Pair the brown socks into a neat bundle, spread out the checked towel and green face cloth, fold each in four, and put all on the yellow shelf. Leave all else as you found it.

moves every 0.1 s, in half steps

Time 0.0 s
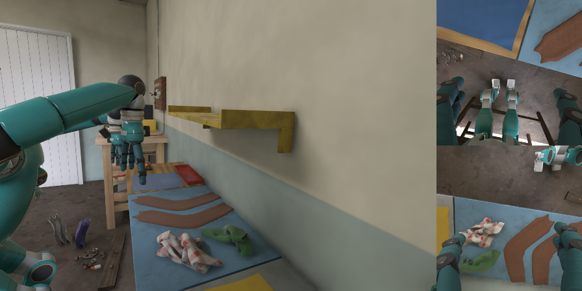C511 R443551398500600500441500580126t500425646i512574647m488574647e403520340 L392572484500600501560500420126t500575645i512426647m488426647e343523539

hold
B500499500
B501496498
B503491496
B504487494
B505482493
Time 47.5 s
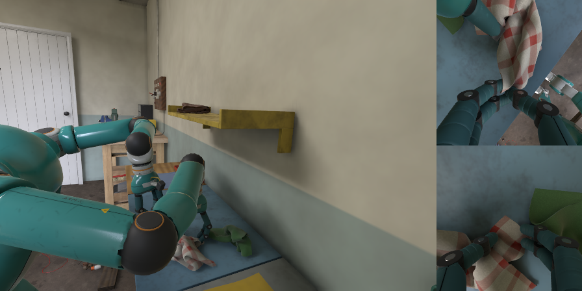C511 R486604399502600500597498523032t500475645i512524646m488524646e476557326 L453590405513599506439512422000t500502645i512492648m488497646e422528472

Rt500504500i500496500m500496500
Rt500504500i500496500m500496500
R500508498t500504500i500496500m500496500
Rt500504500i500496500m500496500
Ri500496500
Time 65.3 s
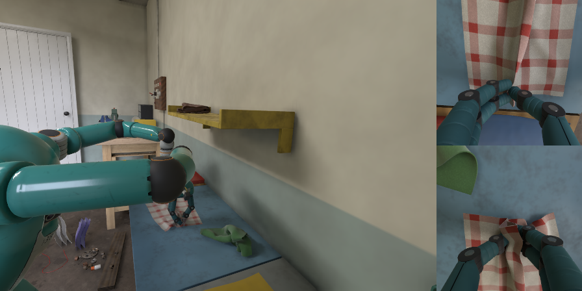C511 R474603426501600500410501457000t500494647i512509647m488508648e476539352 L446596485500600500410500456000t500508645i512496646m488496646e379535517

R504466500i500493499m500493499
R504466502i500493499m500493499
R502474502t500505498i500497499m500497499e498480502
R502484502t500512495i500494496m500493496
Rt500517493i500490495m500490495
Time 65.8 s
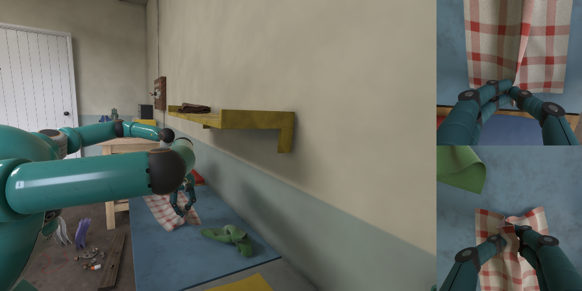C511 R474596426501600500410501457000t500492647i512505647m488505648e475535352 L446596485500600500410500456000t500508645i512496646m488496646e379535517

Rt500517492i500489494m500488494
hold
hold
hold
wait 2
R500488500505498490500 L500484500505500490500
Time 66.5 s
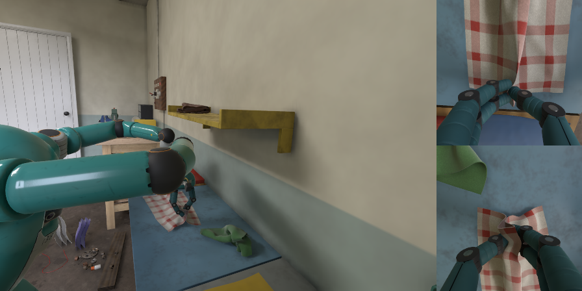C511 R474596426501600500410501457000t500494646i512506647m488506647e475535352 L446596485500600500410501456000t500508645i512496646m488496646e379535517

R500472500512498477500 L500466500509500481500
R502450500519500461500 L500444500514500465500
R504436500523500451500 L500430502519500455500
R502438500521500453500 L500432502519500455500
R500450500517500461500 L500444498516500465500
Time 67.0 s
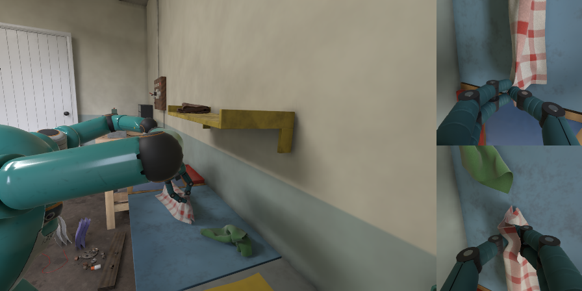C511 R476582427538591517418541460000t500494646i512506647m488506647e475526346 L447580485534593515417537459000t500508645i512496646m488496646e368529520

R496472498510500477500 L496468496509500481500
R488492493505500490500 L488490495502500494500
R469514484500500500500 L469516486498500506500
R452534475498500504500e500504502 L449536477495500512500
R444548472498500504500 L440550472495500512500
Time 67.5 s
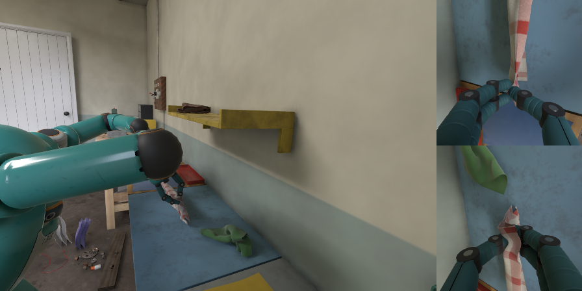C511 R468584423543588519421547461000t500494646i512506647m488505647e475525344 L439582481535592516417538460000t500508645i512496646m488496646e363528520

R442556472498500504500 L440560472495500510500
R446564472 L442568472495500510500
R453562477 L448568474497500510500e494512504
R457560479 L455566477497500512500
R465550484 L463556481495500510500
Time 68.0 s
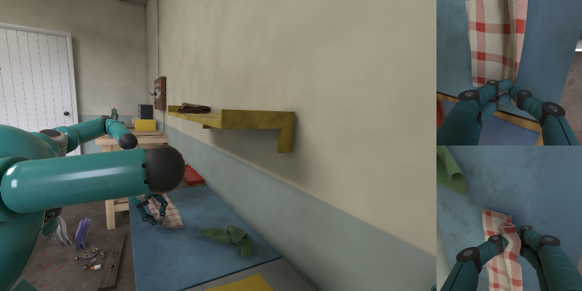C511 R455600416542589518420546461000t500494646i512506647m488505647e476533348 L425600474526596513414529459000t500507645i512496646m488496646e361532522

R477534488 L475540488495500508500
R486518493 L484524493498500506500
L492510495498500504500
R498502500
hold
hold
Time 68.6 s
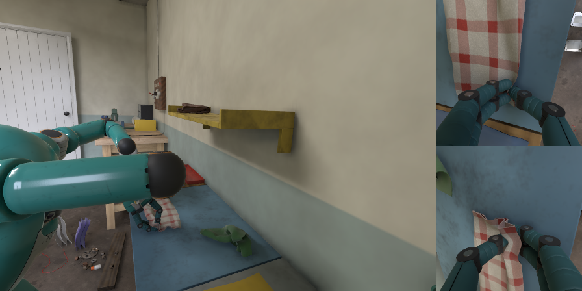C511 R452604415542589518420546461000t500494646i512506647m488505647e476536350 L422604473523597510413525458000t500507645i512496646m488496646e361534522

Ri500489495m500489494 Lt500489495
R500498500t500507495i500496497m500496496 L500498500t500497497i500501498m500502498
R500494500t500493498i500508499m500509499 L500496500t500511500i500487500m500487500
R500492500t500482500i500517500m500517500 L502492500t500521501i500477501m500477500
R500484500t500480500i500519500m500518500 L502484500t500522502i500477502m500476501
R502476498500504502500t500486501i500513501 L502474498500496500500t500514501i500485501m500484501
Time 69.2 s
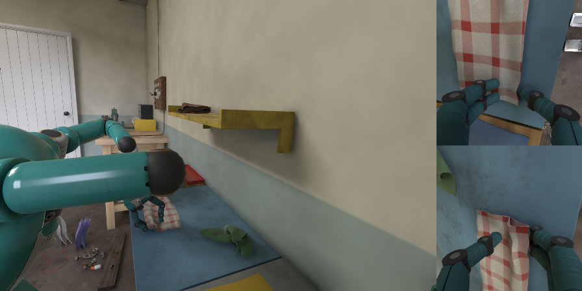C511 R452601415542589518420546461026t500478645i512521646m488521646e476535349 L422602473523597511413525458034t500527646i512475647m488475647e361533522

R507466488499514508500m500506500 L509468493498486500500m500493500
R513464479501524516500t500499500 L519470483494474500500
R522470467500538526500 L532478474490460501500
R527478458498548534500 L540488469488448501500
R529482454498552536500e500490436 L542492465486444501500e565506482
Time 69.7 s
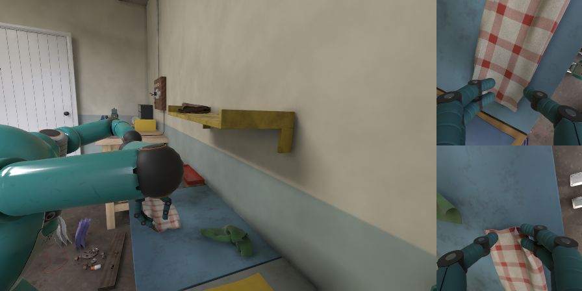C511 R457593407525596507404526489032t500475645i512524647m488524646e476531339 L429596467519598510433520429041t500530646i512472647m488472647e370533520

R529484452498554536500 L543492463486444499500e561502480
R529484452498554532500 L540494465486444499500e555502480
R531484454500554528500 L538496465486442501500
R533484458505556518500 L538496469488440503500
R535484460508560507500e486484439 L536500472490438505500
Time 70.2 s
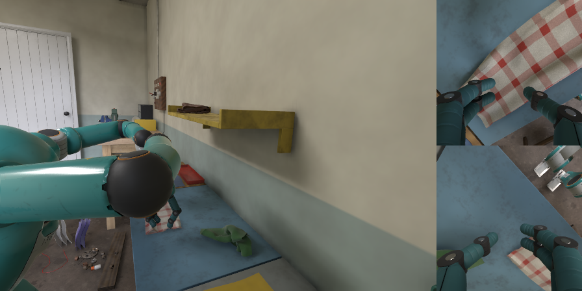C511 R465589394503600502408502540032t500475645i512524647m488524646e475530321 L440594458513599507479509403041t500530646i512472647m488472647e386535513

R537488460506562498500 L532506474489438509500
R539486463507562492500 L530506474489438509500
R538488465509560493500 L530506476489438509500
R534488468509558493500 L530504476489442509500
R528490474506546494500 L523504482491454507500
